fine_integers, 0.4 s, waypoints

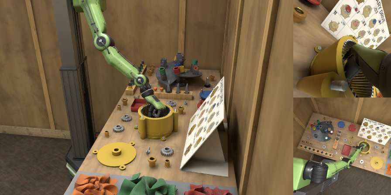R 460 -532 43, -12 -26 -96, 90 -43 1, 34, tips 17 12 124, 15 77 125, 6 45 63, -10 43 56. Base. Camera 513 -1769 782, -7 90 -44, 100 7 -2
45965,-53207,4260,25000,15798,-3652,3406,1684,1171,12444,1541,7669,12532,602,4485,6285,-1018,4317,5608,0,0,0

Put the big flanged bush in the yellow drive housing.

45741,-53256,4104,25017,15829,-3724,1825,1532,4092,11894,1812,5200,11925,602,4395,6278,-1017,4325,5610,13,0,-6
